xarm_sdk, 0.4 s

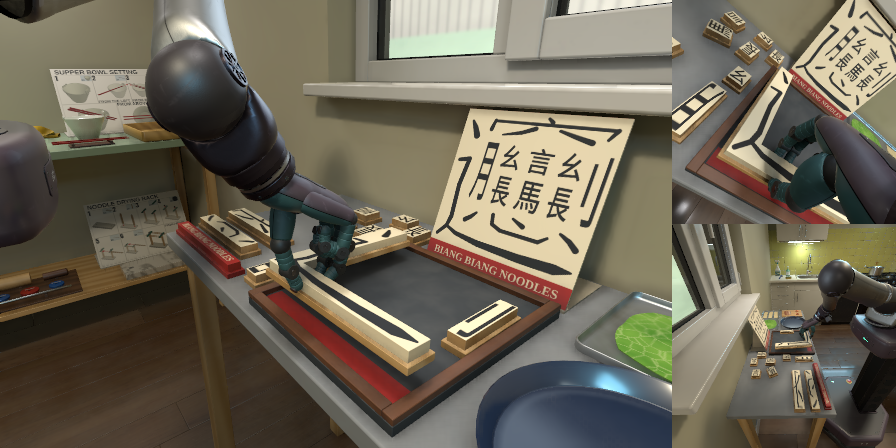R 375 -130 69, -1 0 -100, 100 1 -1, 24, tips 15 27 124, 24 65 125, 6 66 125, -10 43 56, -22 42 51. Base. Camera 146 -486 288, 56 75 -35, 80 -60 -1
arm.set_servo_cartesian([374.6, -130.4, 69.2, -179.7, 0.0, 90.6])
arm.set_gripper_position(210)
arm.move_thumb(14.8, 26.8, 124.1)
arm.move_index(23.8, 65.2, 125.4)
arm.move_middle(6.2, 65.7, 125.3)
arm.move_ring(-10.1, 43.2, 55.8)
arm.move_little(-21.6, 41.6, 51.2)
base.move(0.0, 0.0, 0.0)

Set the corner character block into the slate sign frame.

arm.set_servo_cartesian([375.5, -130.1, 64.1, -180.2, 0.6, 90.4])
arm.set_gripper_position(79)
arm.move_thumb(18.8, 49.8, 117.1)
arm.move_index(22.1, 53.1, 121.6)
arm.move_middle(6.1, 55.7, 121.4)
arm.move_ring(-10.3, 43.6, 55.5)
arm.move_little(-21.2, 41.6, 51.3)
